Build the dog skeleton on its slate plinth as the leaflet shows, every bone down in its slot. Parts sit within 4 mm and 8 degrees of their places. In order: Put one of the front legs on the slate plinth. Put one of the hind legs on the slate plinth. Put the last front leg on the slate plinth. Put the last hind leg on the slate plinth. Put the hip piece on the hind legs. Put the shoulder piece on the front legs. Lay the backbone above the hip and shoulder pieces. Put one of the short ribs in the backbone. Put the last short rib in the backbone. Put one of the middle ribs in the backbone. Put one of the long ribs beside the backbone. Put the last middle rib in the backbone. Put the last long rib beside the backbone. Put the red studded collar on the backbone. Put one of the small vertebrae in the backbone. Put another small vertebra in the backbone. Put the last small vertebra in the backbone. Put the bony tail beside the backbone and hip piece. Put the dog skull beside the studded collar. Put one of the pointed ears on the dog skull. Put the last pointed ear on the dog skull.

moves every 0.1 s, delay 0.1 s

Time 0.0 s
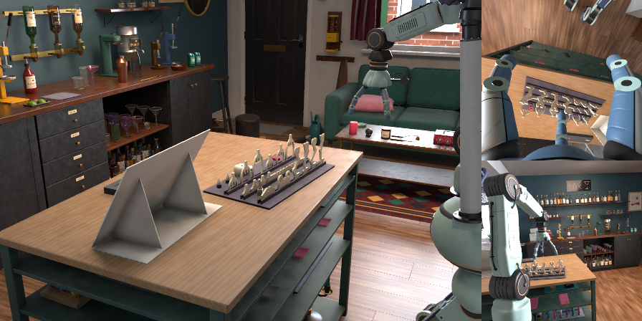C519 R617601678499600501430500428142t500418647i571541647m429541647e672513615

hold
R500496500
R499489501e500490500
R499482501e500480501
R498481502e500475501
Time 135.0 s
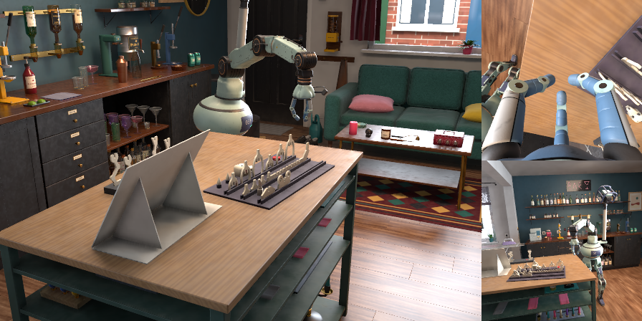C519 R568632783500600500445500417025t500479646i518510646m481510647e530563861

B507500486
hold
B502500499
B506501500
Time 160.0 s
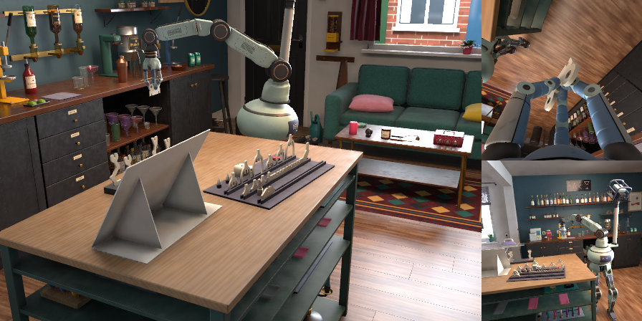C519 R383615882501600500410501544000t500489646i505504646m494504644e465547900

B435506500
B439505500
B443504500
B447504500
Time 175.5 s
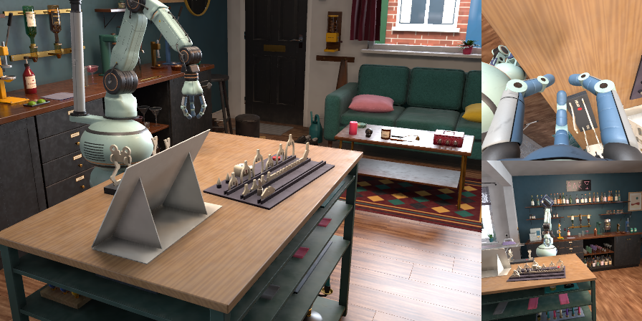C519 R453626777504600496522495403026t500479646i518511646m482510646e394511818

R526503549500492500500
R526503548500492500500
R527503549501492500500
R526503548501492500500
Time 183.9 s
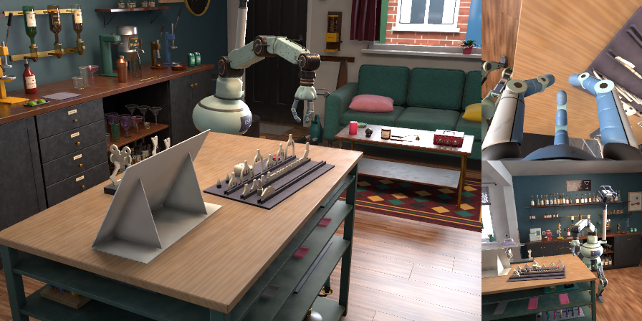C519 R569634782495600493445491417026t500479646i518511646m482510646e531564863

B503500499
B508501500
B514501500
B521501500
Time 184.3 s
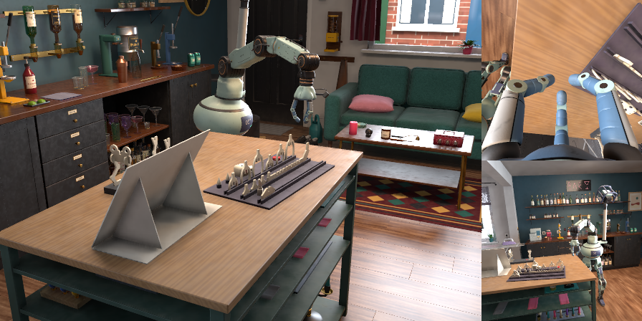C519 R570634781495600493444491417026t500479646i518511646m482510646e534564861

B527502500
B532502500
B537502501
B542503501
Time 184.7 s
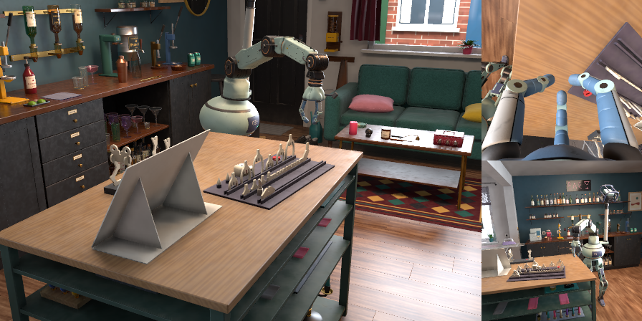C519 R580634777495600493444491417026t500479646i518511646m482510646e543563858

B546503500
B550503500
B555504500
B560504500
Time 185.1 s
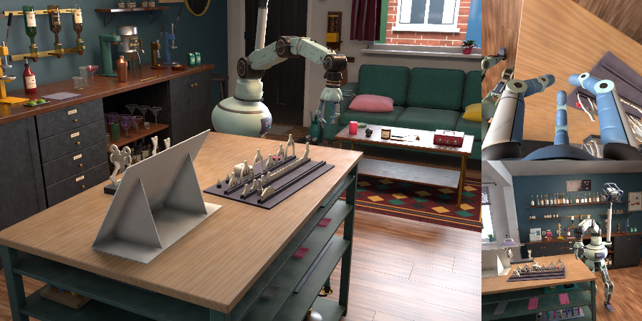C519 R601634769495600493444491417026t500479646i518511646m482510646e567563848

B563504501
B566505501
B568505500
B569505500
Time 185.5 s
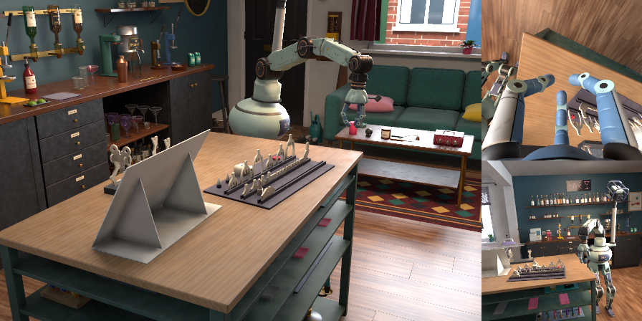C519 R627634758495600493445491417026t500479646i518511646m482510646e593563838

B572505501
B574505501
B574504500
B573504500
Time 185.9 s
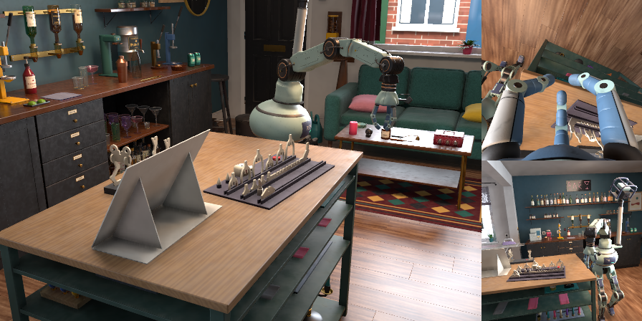C519 R657634747495600493445491417026t500479646i518511646m482510646e623563826

B574505501
B573505501
B572505500
B570505500
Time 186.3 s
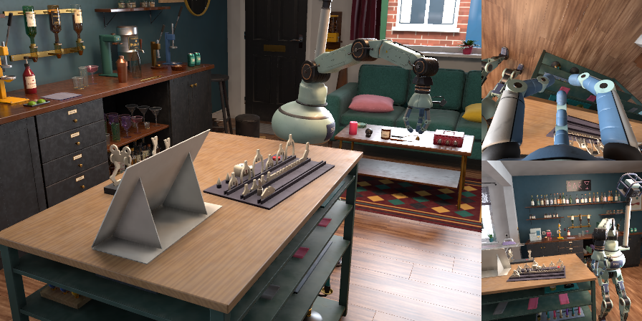C519 R687634735495600493445491417026t500479646i518511646m482510646e653563814

B567505501
B566504501
B562504500
B560504500
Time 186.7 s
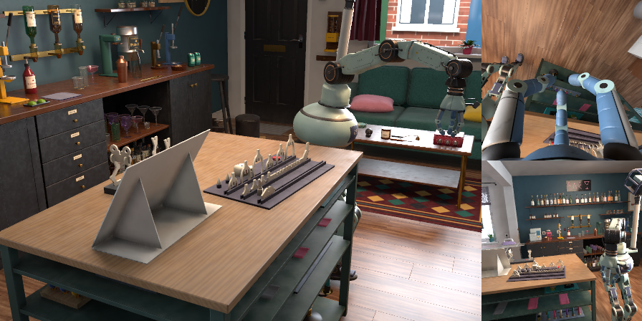C519 R714634724495600493445491417026t500479646i518511646m482510646e679563804

B555504500
B551503501
B546503501
B541503500
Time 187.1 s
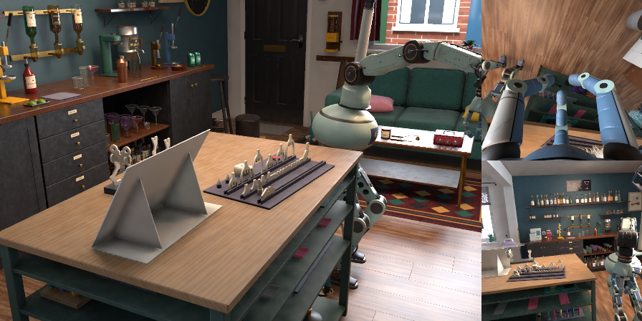C519 R734634717495600493445491417026t500479646i518511646m482510646e696564797

B536502500
B532502500
B526502500
B520501500
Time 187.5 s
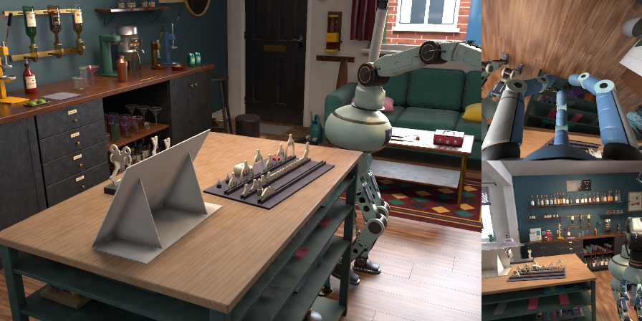C519 R750634710495600493445491417026t500479646i518511646m482510646e714564790

B514501500
B509501500
hold
B503500496
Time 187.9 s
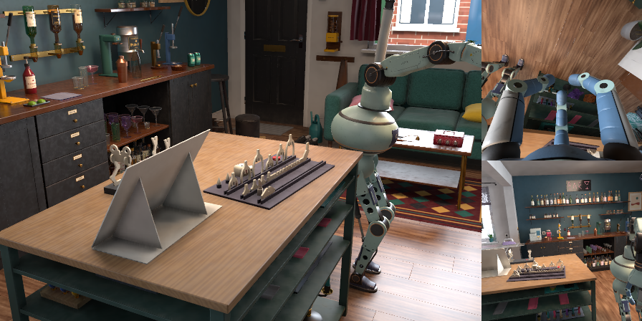C519 R755634708495600493445491417026t500479646i518511646m482510646e718564789

B506499488
B510498480
B514498473
B519498467
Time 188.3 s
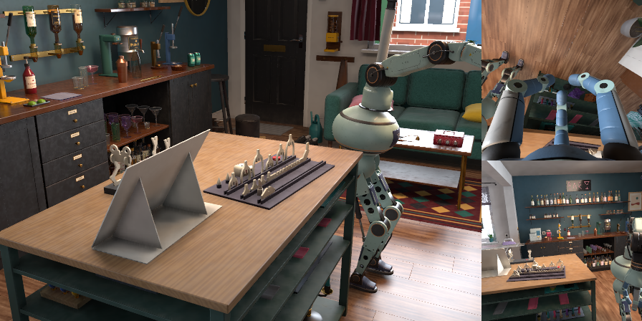C519 R751634703495600493442491419026t500479646i518511646m482510646e717563785

B522497460
B525497453
B528496446
B531495441
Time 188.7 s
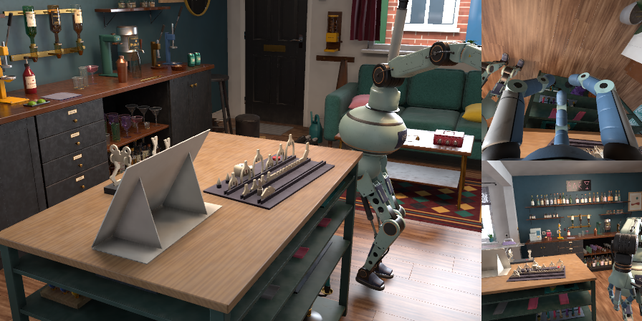C519 R738634690494600494432491427026t500479646i518511646m482510646e714563774

B534495437
B537494432
B538494428
B540493424
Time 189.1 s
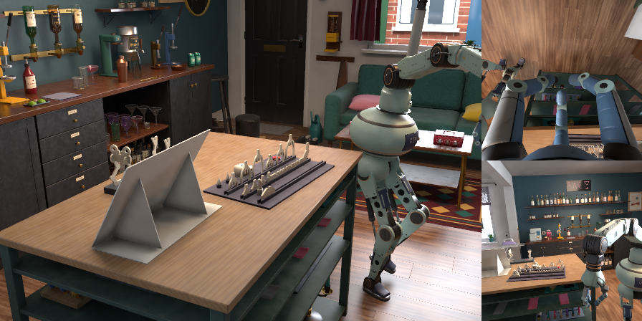C519 R716634672493600495419491442026t500479646i518511646m482510646e708563759

B542493420
B543492419
B543492418
B545492416
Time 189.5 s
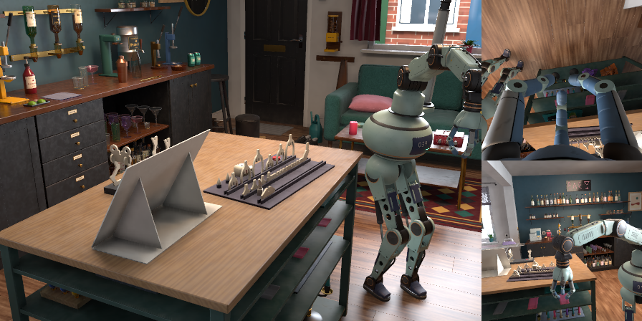C519 R684634657492600497407491463026t500479646i518511646m482510646e697564742

B544492417
B544492416
B544492416
B544493417
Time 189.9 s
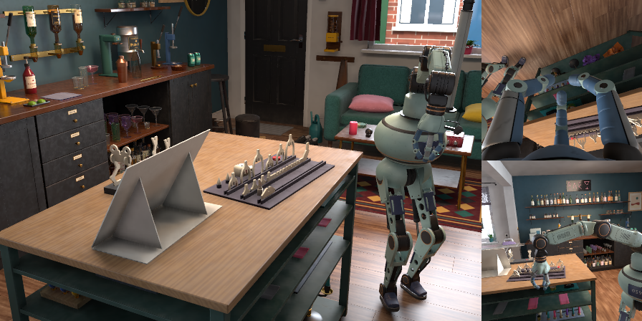C519 R647634650491600499401491488026t500479646i518511646m482510646e681564729

B542493420
B540493424
B538494429
B536494432
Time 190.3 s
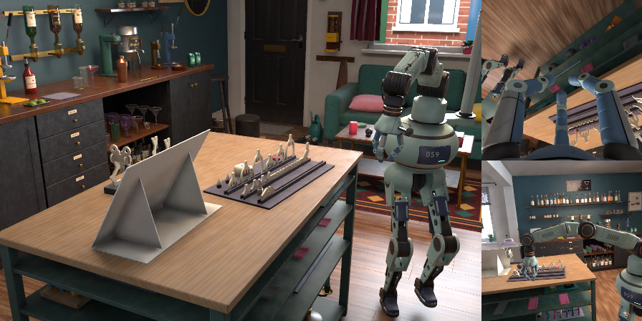C519 R616634650491600501401491509026t500479646i518511646m482510646e669564722

B534495436
B531495440
B528496446
B525496454
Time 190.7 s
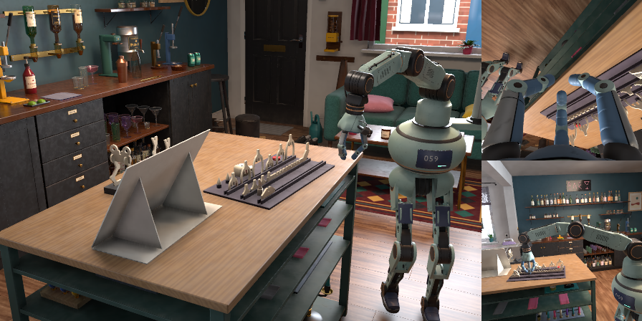C519 R588634658492600503404491528026t500479646i518511646m482510646e653564718

B522497460
B518498466
B514498473
B510499480
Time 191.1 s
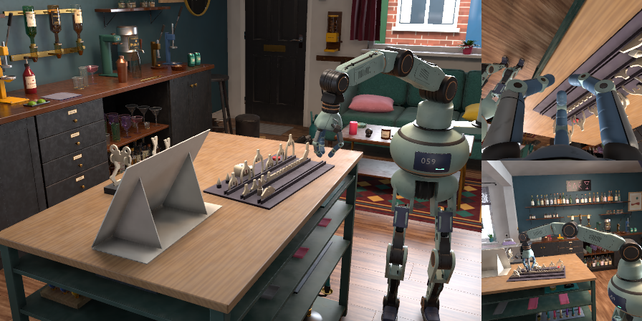C519 R569634665492600504409491540026t500479646i518511646m482510646e642564716

B506500488
hold
hold
hold
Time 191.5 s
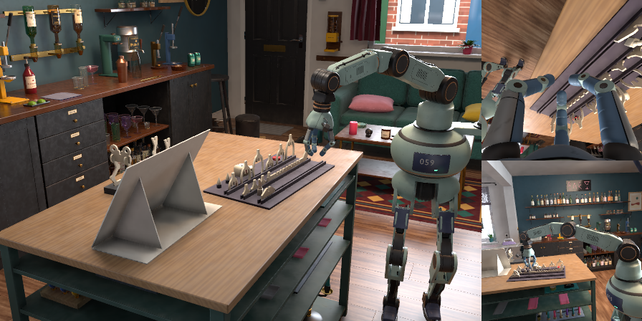C519 R566634668492600504410491543026t500479646i518511646m482510646e640564716

hold
hold
hold
B507499497
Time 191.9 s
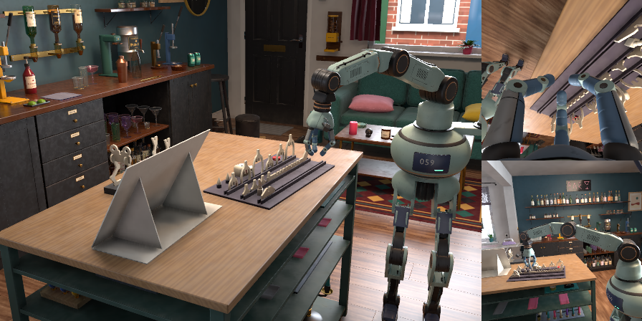C519 R566634668492600504410491543026t500479646i518511646m482510646e640563716

B519497492
B532494487
B544492482
B554491479
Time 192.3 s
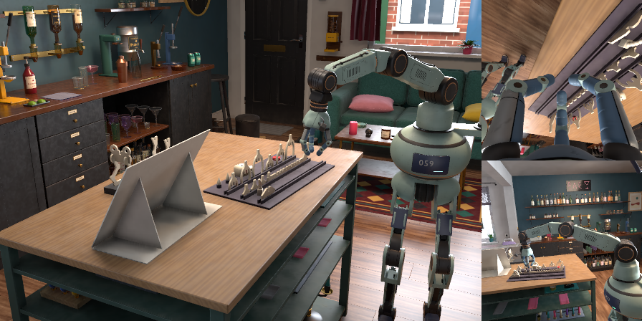C519 R559633663492600504411491546026t500479646i518511646m482510646e633563708

B559490476
B561489475
B560488475
B557489477
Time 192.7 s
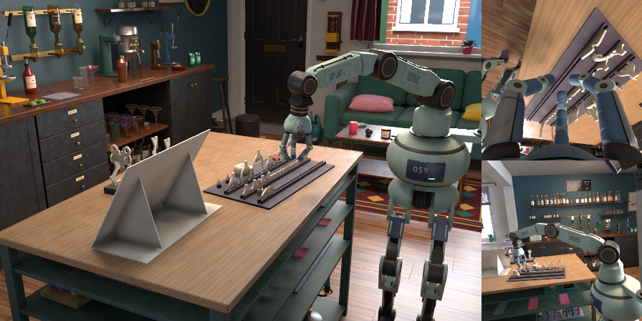C519 R539634651492600505415491552026t500479646i518511646m482510646e616563690

B550491480
B540493483
B528495488
B515498493
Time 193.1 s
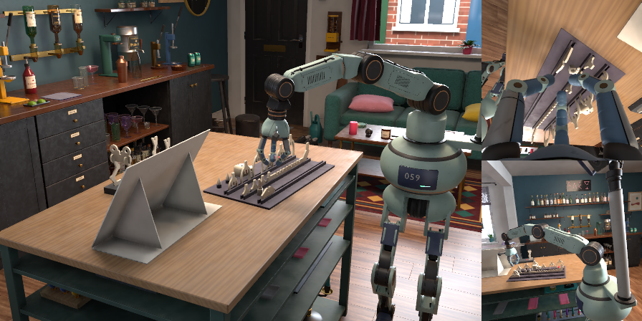C519 R524634643493600506418491556026t500479646i518511646m482510646e605564680

hold
hold
hold
hold
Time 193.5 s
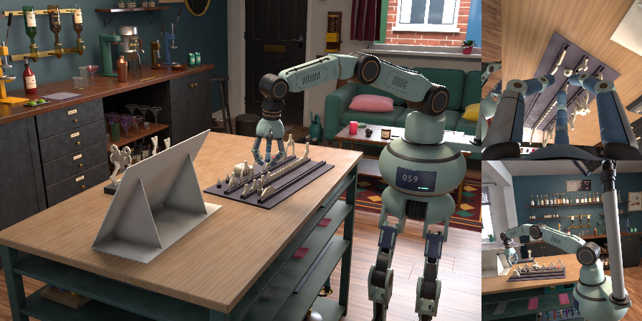C519 R522634643493600505418491557026t500479646i518511646m482510646e603564678

hold
hold
hold
R501504501
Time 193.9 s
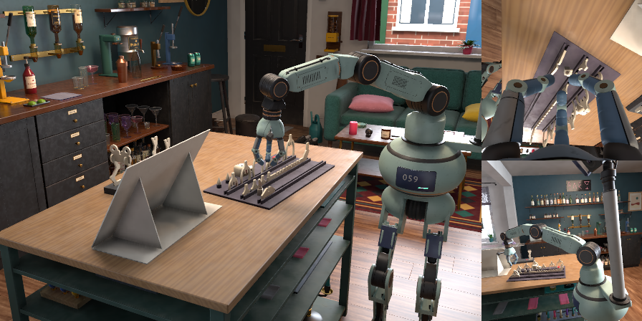C519 R521634642493600505418491557026t500479646i518511646m482510646e603564678

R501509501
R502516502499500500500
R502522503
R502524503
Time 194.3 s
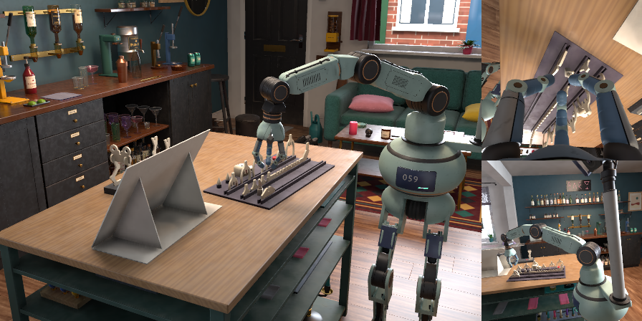C519 R522639643493600505418492557026t500479646i518511646m482510646e603563678

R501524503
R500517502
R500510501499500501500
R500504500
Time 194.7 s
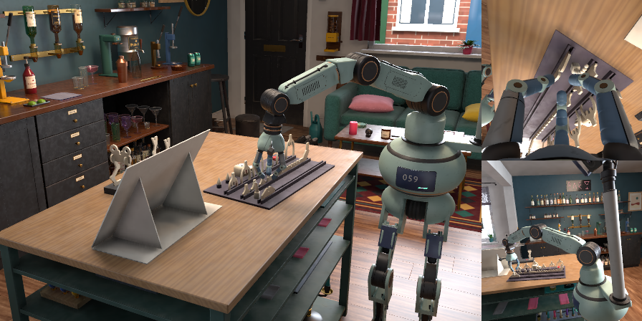C519 R522648644493600504419492557026t500479646i518511646m482510646e602564678

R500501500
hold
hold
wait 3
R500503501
